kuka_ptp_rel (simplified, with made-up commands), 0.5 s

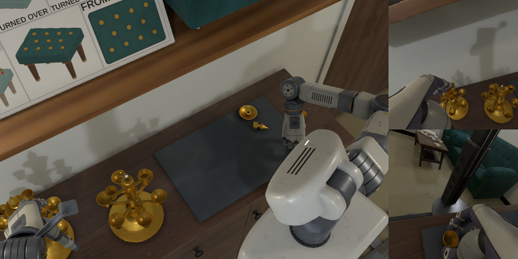R joints 22 70 -43 87 98 -99 -117, 318 -458 37, -17 -14 -97, -64 77 0, 26, tips 15 26 125, 24 67 126, 6 66 126, -10 40 66, -22 39 60. L joints 85 84 -34 113 105 -96 41, 400 361 521, 0 -34 -94, -100 0 0, 96, tips 15 12 123, 21 -106 124, 4 -106 125, -13 -107 122, -28 -104 102. Torso joints 750. Base. Camera -28 391 1351, 41 -39 -83, -68 -73 1

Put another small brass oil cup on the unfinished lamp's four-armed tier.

R: PTP_REL {A1 0.03, A2 0.20, A3 0.09, A4 0.26, A5 0.17, A6 -0.10, A7 0.15}
R: GRIP(8.8)
R: SET_thumb({thumb_x 0.9, thumb_y 10.0, thumb_z -1.9})
R: SET_index({index_x -0.9, index_y -2.2, index_z -0.8})
R: SET_middle({middle_x 0.0, middle_y -1.0, middle_z -0.8})
R: SET_ring({ring_x 0.0, ring_y -0.1, ring_z -2.6})
R: SET_little({little_x 0.5, little_y 0.5, little_z -1.6})
L: PTP_REL {A1 -0.02, A2 0.06, A3 0.00, A4 0.00, A5 0.03, A6 0.04, A7 -0.04}
